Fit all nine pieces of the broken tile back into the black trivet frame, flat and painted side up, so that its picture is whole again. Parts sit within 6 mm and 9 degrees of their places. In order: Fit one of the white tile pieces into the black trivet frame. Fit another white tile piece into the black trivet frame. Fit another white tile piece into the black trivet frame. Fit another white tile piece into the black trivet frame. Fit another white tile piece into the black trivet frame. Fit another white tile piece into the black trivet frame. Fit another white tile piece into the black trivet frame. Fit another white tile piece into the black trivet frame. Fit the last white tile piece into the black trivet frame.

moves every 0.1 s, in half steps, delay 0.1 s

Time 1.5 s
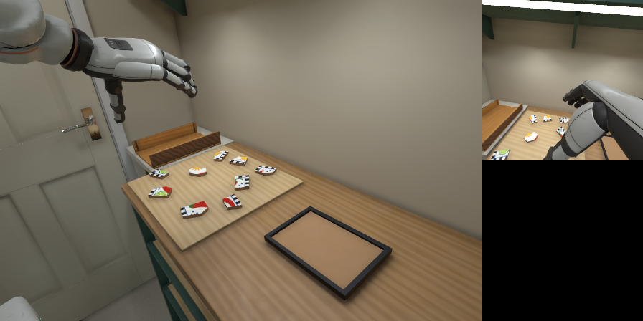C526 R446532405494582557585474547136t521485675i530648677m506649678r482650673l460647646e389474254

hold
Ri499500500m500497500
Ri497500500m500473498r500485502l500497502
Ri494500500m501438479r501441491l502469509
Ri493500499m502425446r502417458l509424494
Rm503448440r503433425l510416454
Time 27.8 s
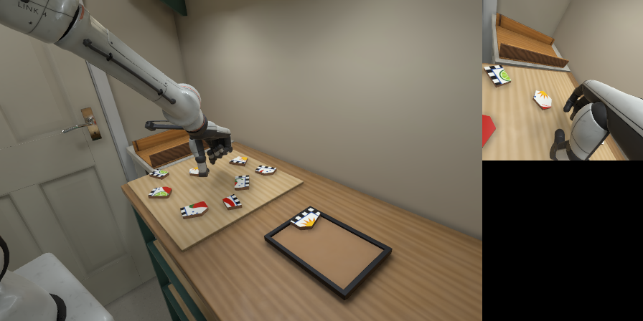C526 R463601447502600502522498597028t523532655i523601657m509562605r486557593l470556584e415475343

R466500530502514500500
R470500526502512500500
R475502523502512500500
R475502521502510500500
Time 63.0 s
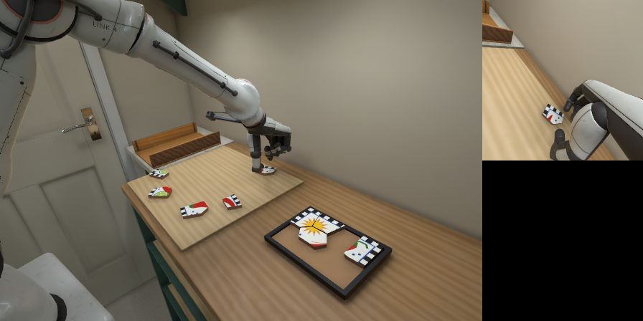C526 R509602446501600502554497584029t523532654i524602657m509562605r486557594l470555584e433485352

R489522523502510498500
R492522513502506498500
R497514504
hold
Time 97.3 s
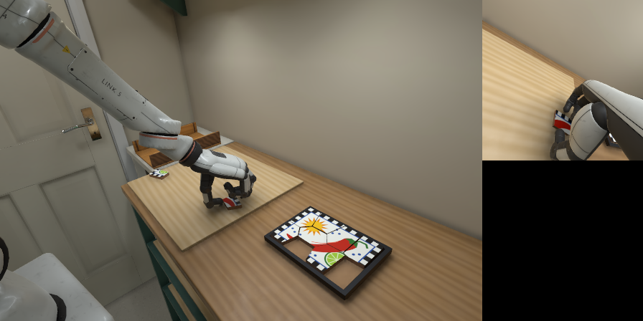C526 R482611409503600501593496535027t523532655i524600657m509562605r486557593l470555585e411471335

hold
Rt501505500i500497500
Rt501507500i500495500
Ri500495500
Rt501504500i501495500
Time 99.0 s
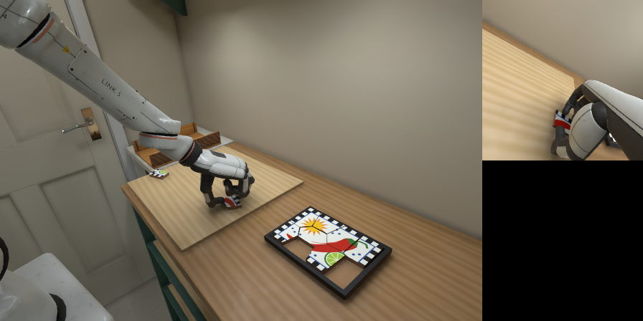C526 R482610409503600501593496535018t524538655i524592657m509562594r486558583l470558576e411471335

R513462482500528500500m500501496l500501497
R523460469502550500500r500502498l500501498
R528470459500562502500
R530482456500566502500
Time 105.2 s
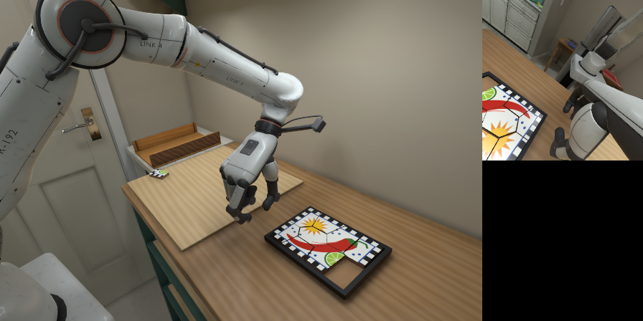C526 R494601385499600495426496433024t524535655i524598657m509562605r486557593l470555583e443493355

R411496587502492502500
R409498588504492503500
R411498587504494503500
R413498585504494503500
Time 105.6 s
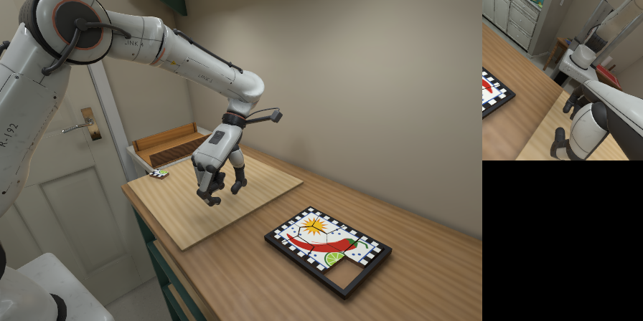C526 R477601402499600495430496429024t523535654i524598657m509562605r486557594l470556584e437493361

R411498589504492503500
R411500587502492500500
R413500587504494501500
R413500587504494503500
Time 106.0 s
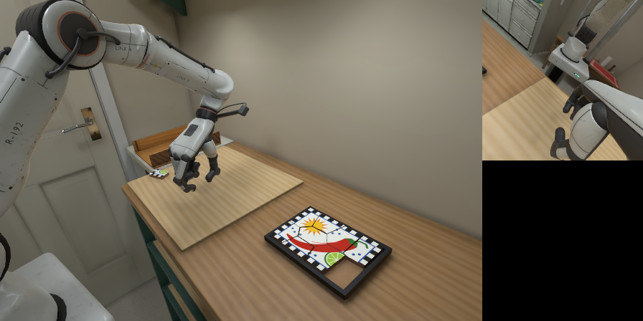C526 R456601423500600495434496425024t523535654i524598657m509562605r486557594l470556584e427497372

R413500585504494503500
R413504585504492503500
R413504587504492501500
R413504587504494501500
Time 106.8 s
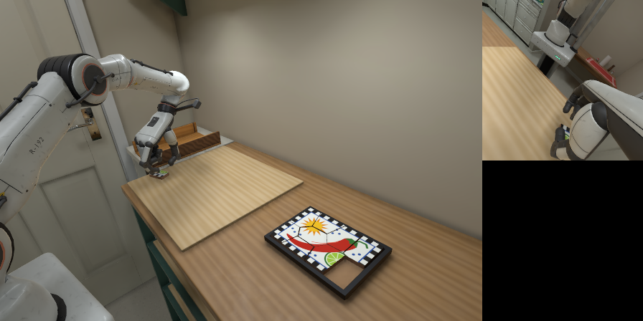C526 R421603457499600496442496419024t523535654i524598657m509562605r486557594l470556584e414517391

R481526522
R495512509
hold
hold
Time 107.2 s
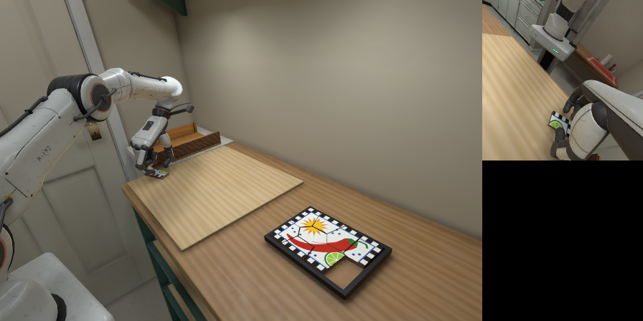C526 R415607463499600497443497418024t523535654i524598657m509562605r486557594l470556584e411525396

hold
hold
hold
hold
R503498494
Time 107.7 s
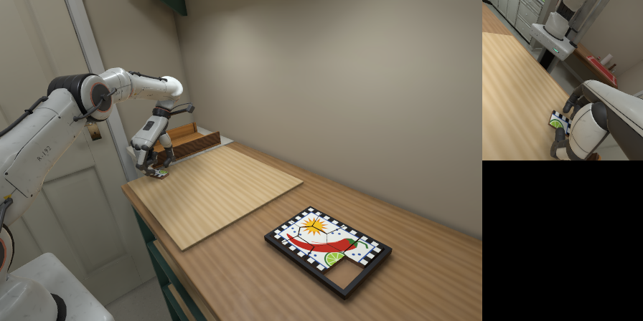C526 R415607464499600497443497418024t523535654i524598657m509562605r486557594l470556584e412525395

hold
hold
hold
R499504496
R497508494500498502500
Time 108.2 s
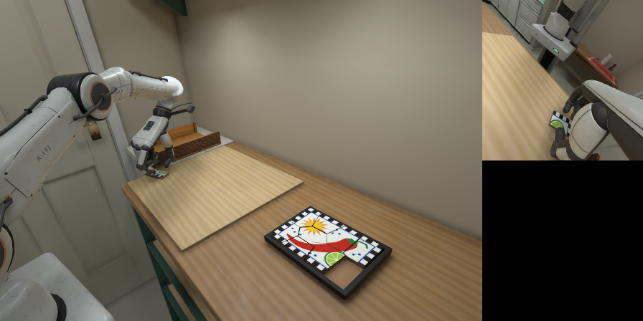C526 R416607463499600497443497418024t523535654i524598657m509562605r486557594l470556584e412524395

R497512494
R501512496
R500508498
R500504498
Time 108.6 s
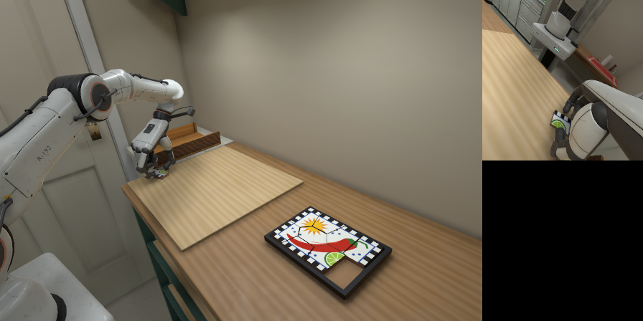C526 R415610463498600497444496417024t523535654i524598657m509562605r486557594l470556584e412525395

hold
hold
hold
Rt501506500i500494499
hold
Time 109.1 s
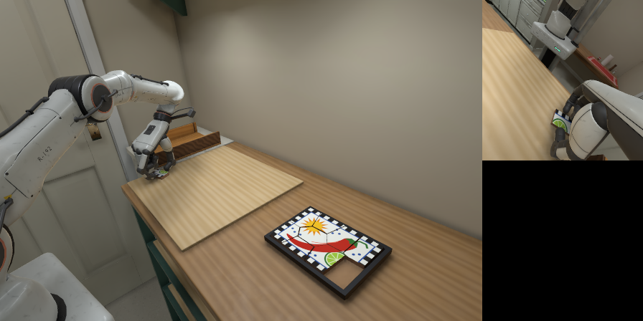C526 R415611463498600497444497417023t523535654i524598657m509562605r486557594l470556584e412525396

Ri501495500
Rt500498500i500499500
Rt500500499i501497499m500500498r500500498l500500499
Rt500502499i500497498m500499495r500500496l501500496
Rt500504499i500496498r500500496
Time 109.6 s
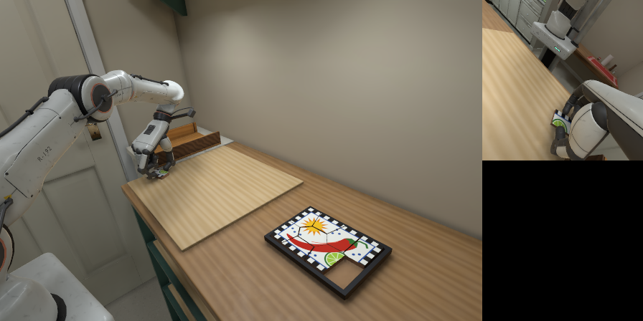C526 R415611463498600497444497417018t524538654i524593656m509562605r486557593l470556584e412525396

Ri500496499m500500495r500500496l501501496
Rt501505499i501495499m500500495r500500496l501501496
Rm500500496r500500496
Rm500500496r500501496l500501497
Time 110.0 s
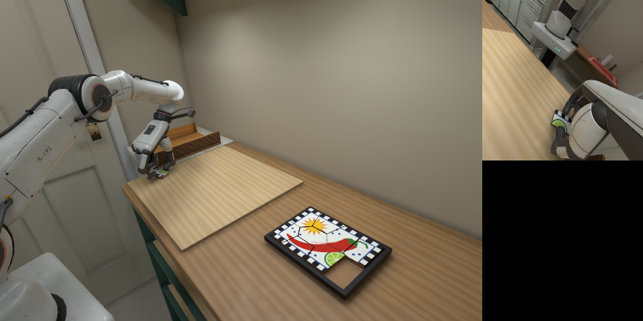C526 R415611463498600497444497417018t524538654i524592656m509562598r486557588l470556579e412525396

R501492496m500500496r500501496l500501497
R503480494m500500496r499501496l500501497
R519468478500496500500m500501496r499501497l500501497
R547462452500488500500
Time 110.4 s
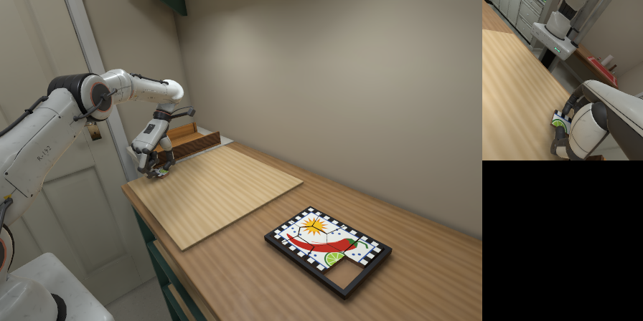C526 R415609463498600497444497417017t524538655i525592657m509562592r486558583l470558575e412524395

R570466429500480500500m500502498r500502498l500501499
R583474415500476500500
R587484409498476500500
R589490409496474497500r499502499
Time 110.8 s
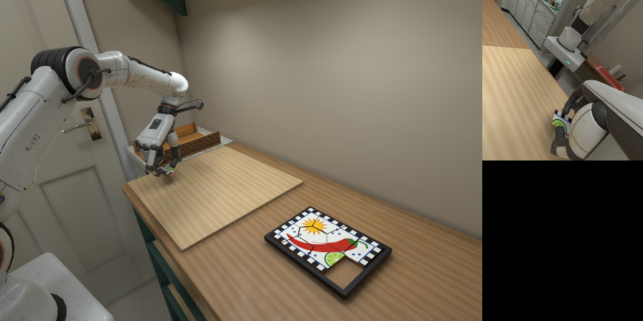C526 R428603450498600498455498411019t524538655i525592657m509564589r486560580l469559573e415509387

R587492411496474497500
R590494407496474497500
R592494408496476499500
R589496409496476499500
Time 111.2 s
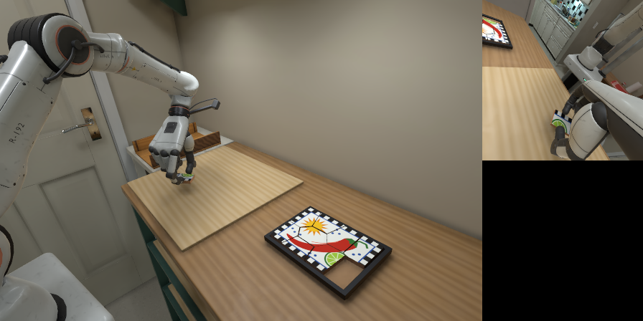C526 R450601429499600498475498403019t524538655i525592657m509564589r485561580l469559573e420495374

R589496411498476498500
R587496409498474498500
R587496409496474497500
R589496409496474497500
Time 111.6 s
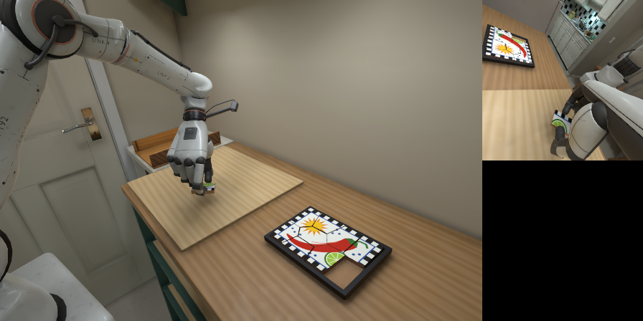C526 R466601413499600498490498400019t524538655i525592657m509564589r485561580l469559573e423489365

R589498411496476497500
R589498411498476498500
R589498411498476498500
R587496413499476496500
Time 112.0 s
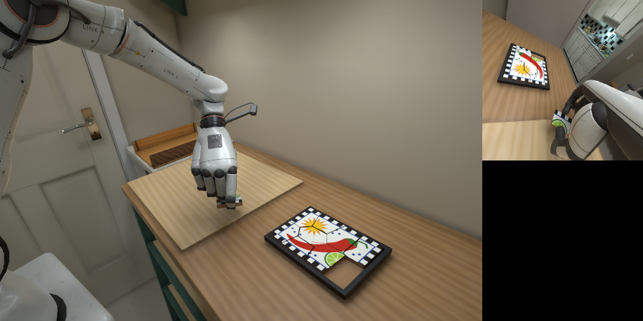C526 R485601394499600498509498400019t524538655i525592657m509564589r485561580l469559573e426484355

R587498413497476495500
R587498413496474497500
R587500411498474498500
R587498411499476496500
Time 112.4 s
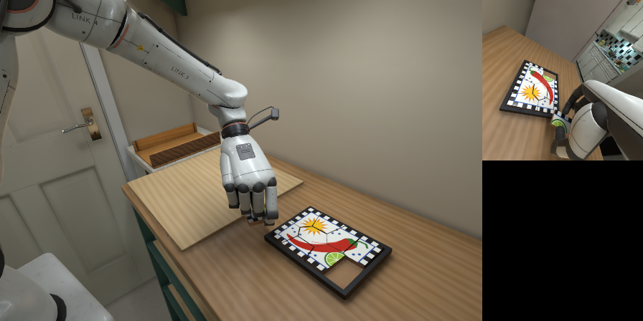C526 R505601375499600497528498404019t524538655i525592657m509564589r485561580l469559573e429481346

R587500409499476496500
R587500413499476496500
R585502415499476496500
R575504424499478496500
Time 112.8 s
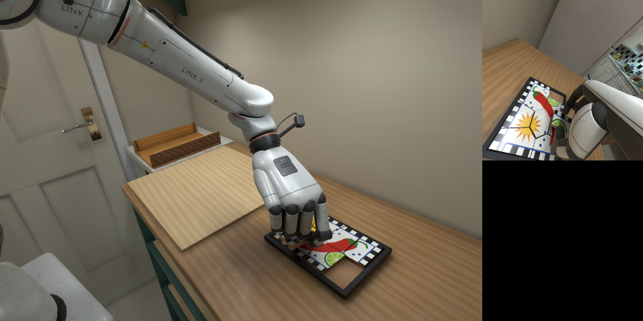C526 R526601354500600498547498412019t524538655i525592657m509564589r485561580l469559573e434479336

R561510438498482498500
R543516455498488498500
R526516473499492496500
R512508488
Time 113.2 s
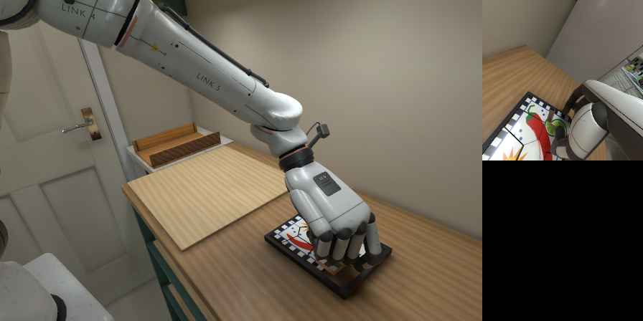C526 R537604343500600498556498417019t524538655i525592657m509564589r485561580l469559573e437480333

hold
R498498500
hold
hold
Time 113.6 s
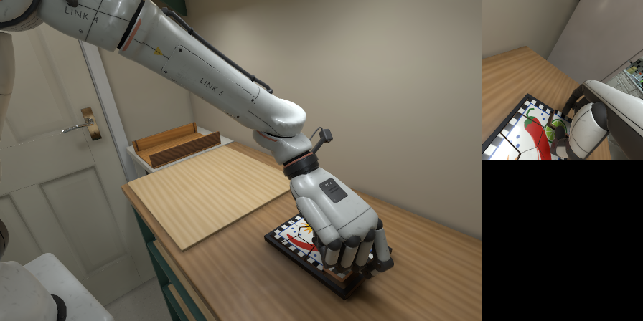C526 R538605342502600498558497418019t524538655i525592657m509564589r485561580l469559573e438481333

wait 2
R498498500
R498498502
hold
R498498500
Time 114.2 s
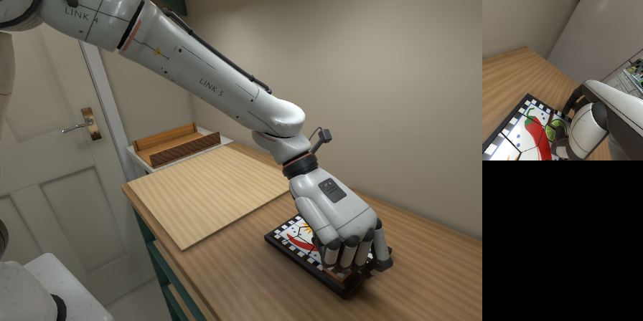C526 R538605342502600497558497418019t524538655i525592657m509564589r485561580l469559573e438481333

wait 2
R498500498
R500504498502500498500
R503508496503502496500
R503508496
R502508498
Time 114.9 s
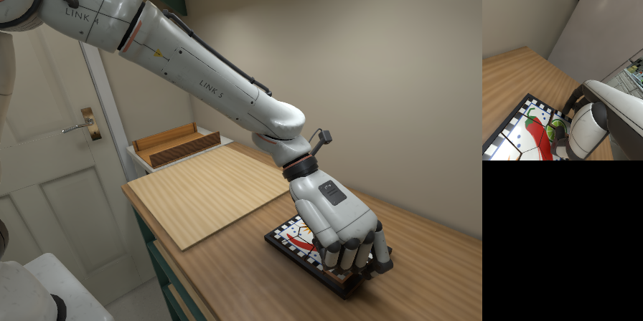C526 R539606342503600498557497418019t524538655i525592657m509564589r485561580l469559573e438481333

R500508500
R498508498
R498506498
hold
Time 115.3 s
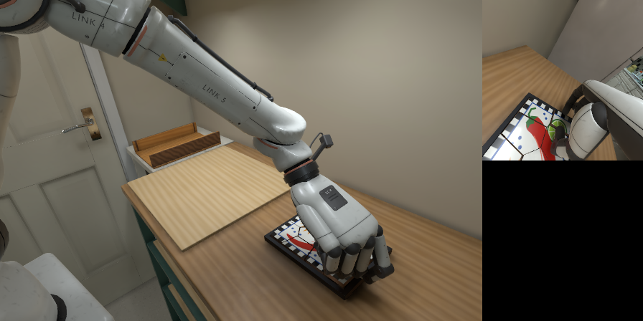C526 R539609342503600498557497418019t524538655i525592657m509564589r485561580l469559573e440482334

R498500500
hold
hold
Rt499504499i500497499
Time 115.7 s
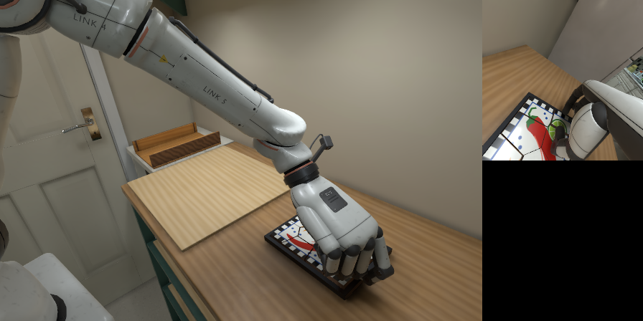C526 R539609342504600499557497418019t524538655i525592657m509564589r485561580l469559573e440482334

R498496500t500501500i500499500
Rt500499500i500501500
R498494498t500498500
R498484498t500497500i500503500
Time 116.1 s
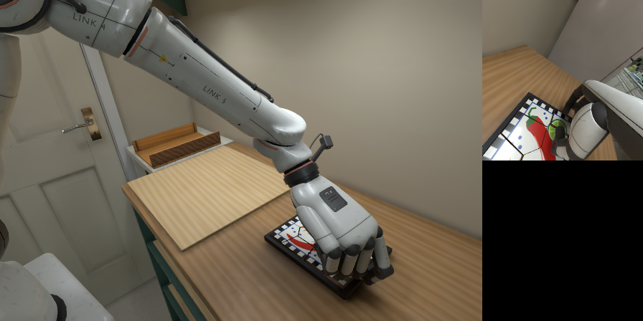C526 R539609342503600499557497418019t524538655i524593657m509564589r485561580l469559573e440482334

R496468497500500498500t499493501i499508500m500498507r501497504l501497504
R497438492501500496500t499496500m500499508r501495506l501496505
R497412479499500492500m500500509r500498508l500499506
R494404457497500481500m500500508r500499505l500499504
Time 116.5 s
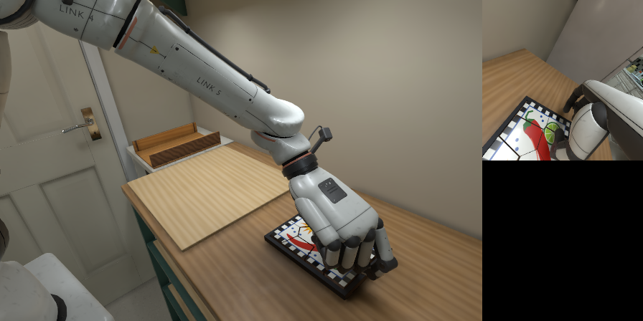C526 R539602341505600499557496418027t523532655i524600657m509562595r486558584l469556576e436479332

R491418436496500471500m500499507r500499504
R489430418495500463500r500500503l501500502
R489438406492502458500m500500502r500500503l501501504
R488448399490502454500r500500503l501500502
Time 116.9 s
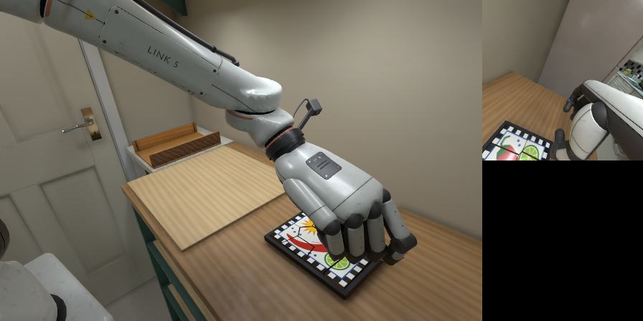C526 R539583328525597496555483418028t523532655i524601657m509562604r486556590l469555580e420472323

R488456397491502452500r500500503l500500502
R489462402492502454500l500499502
R493468408492502456500
R493474422493502463500l501500501
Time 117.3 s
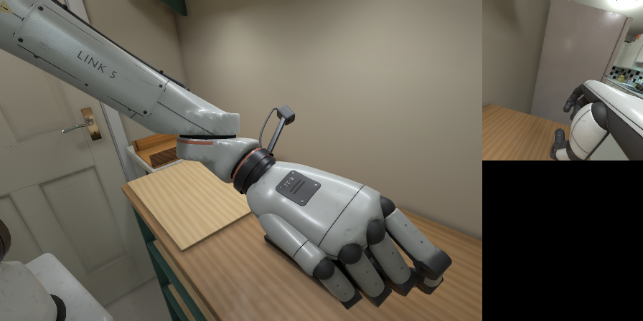C526 R539571304558581491543460420028t523532655i524601657m509562605r486557594l469555584e406468316

R495480447496502473500
R496486469496502483500
R498492486497502492500
hold
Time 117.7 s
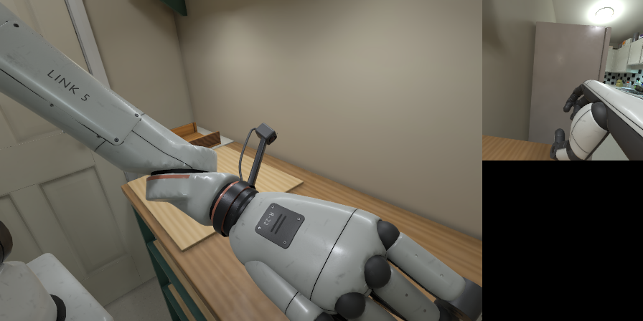C526 R539567293571570489536451421028t523532655i524601657m509562605r486557594l470555585e406468315

hold
hold
hold
hold
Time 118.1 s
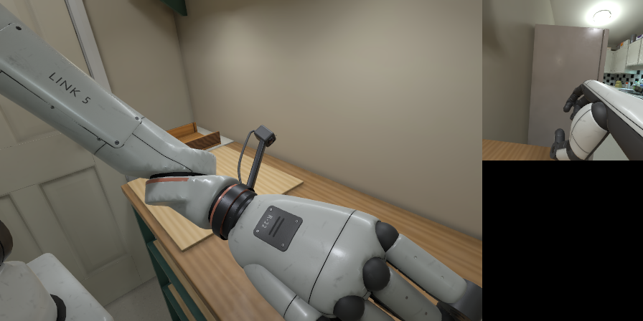C526 R539567293571569488535450421028t523532655i524601657m509562605r486557594l470555585e406468315

hold
hold
hold
hold
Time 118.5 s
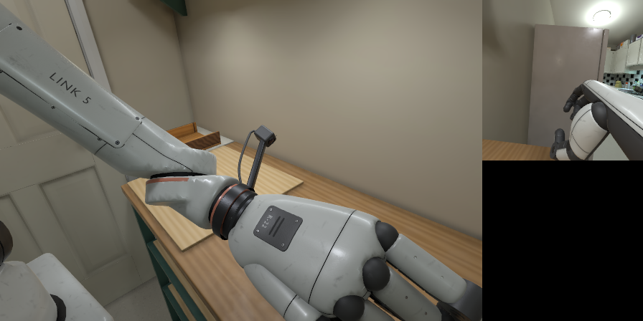C526 R539567293571569488535450421028t523532655i524601657m509562605r486557594l470555585e406468315

hold
hold
hold
hold
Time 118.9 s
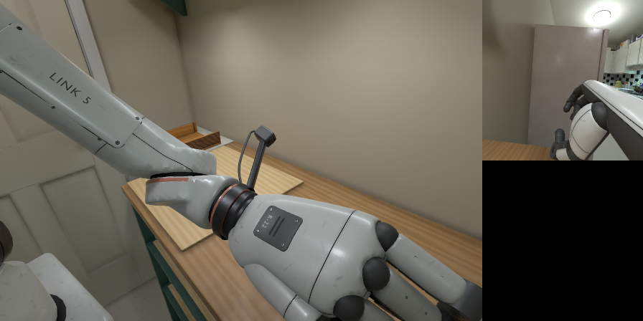C526 R539567293571569488535450421028t523532655i524601657m509562605r486557594l470555585e406468315

done
